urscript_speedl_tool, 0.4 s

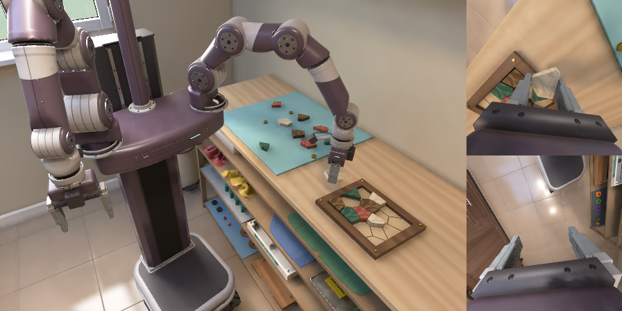R -365 578 524, 0 100 0, 92 0 39, 94. L 319 703 814, -1 100 1, 39 0 92, 50. Base. Camera 1645, -1 60 80, 100 2 0

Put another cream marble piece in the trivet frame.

speedl(in_tool([-0.001, 0.000, 0.000, 0.00, 0.00, 0.00]), a=5) # right
rq_move(0) # right
speedl(in_tool([-0.144, -0.105, 0.050, -0.01, -0.01, -0.07]), a=5) # left
rq_move(134) # left
set_base([0.000, 0.000, 0.000])
